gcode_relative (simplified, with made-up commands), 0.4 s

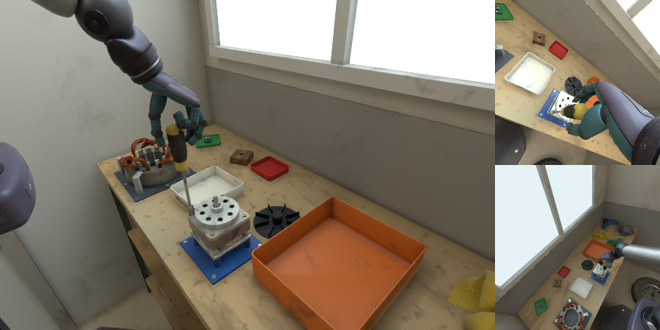R 416 -159 1125, -20 -1 -98, 98 -7 -20, 45, tips 15 17 125, 23 76 125, 6 77 125, -10 40 66, -21 39 60. Base. Camera 221 -652 1360, 51 69 -51, 78 -62 -5

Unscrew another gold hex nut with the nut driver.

G91 G1 X0.0 Y-0.5 Z0.1 A0.4 B2.6 C-32.9 S44.6
